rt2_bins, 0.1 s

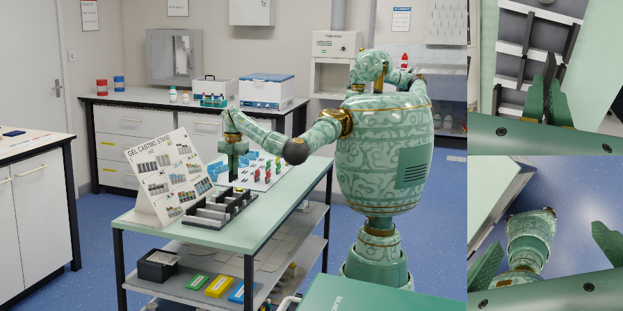R 409 -216 237, 0 0 -100, 0 -100 0, 110. L 185 608 145, 0 -1 -100, -81 -58 0, 7. Base. Camera -1421 1541 741, 83 -48 -28, -50 -86 0

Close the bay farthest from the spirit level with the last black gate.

0 128 128 128 128 128 128 0 114 141 128 128 128 128 255 128 128 128
